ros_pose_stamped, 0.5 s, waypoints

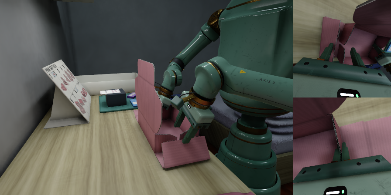R 459 -122 18, 47 0 -88, 0 -100 0, 2. L 440 145 87, 18 -36 -92, 2 -93 37, 55. Base. Camera 672 586 355, -25 -92 -30, -97 26 -1
right_pose: {position: {x: 0.4585, y: -0.1224, z: 0.0183}, orientation: {x: -0.970, y: -0.002, z: -0.243, w: 0.002}}
right_gripper: {position: 0.0024}
left_pose: {position: {x: 0.4399, y: 0.1452, z: 0.0865}, orientation: {x: 0.978, y: 0.027, z: 0.087, w: 0.187}}
left_gripper: {position: 0.0552}
base: {forward: 0.0000, left: 0.0000, turn_left: 0.000}

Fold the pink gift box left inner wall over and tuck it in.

right_pose: {position: {x: 0.4572, y: -0.1221, z: 0.0119}, orientation: {x: -0.970, y: -0.002, z: -0.242, w: 0.005}}
right_gripper: {position: 0.0000}
left_pose: {position: {x: 0.4402, y: 0.1176, z: 0.0811}, orientation: {x: 0.978, y: 0.027, z: 0.087, w: 0.187}}
left_gripper: {position: 0.0551}
